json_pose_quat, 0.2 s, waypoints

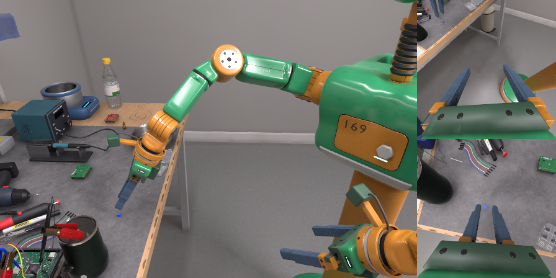R 518 -384 51, 43 -30 -85, -61 -79 -3, 26. L 339 6 98, -9 -76 -65, -99 12 1, 80. Camera 715 166 545, -57 -64 -51, -75 67 -1
{"right": {"position": [0.518, -0.384, 0.051], "rotation": [0.073, 0.909, -0.315, 0.263], "gripper": 0.026}, "left": {"position": [0.339, 0.006, 0.098], "rotation": [0.315, 0.604, -0.678, 0.277], "gripper": 0.080}}

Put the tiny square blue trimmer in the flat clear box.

{"right": {"position": [0.523, -0.384, 0.051], "rotation": [0.076, 0.915, -0.306, 0.252]}, "left": {"position": [0.339, 0.006, 0.097], "rotation": [0.316, 0.603, -0.678, 0.277]}}
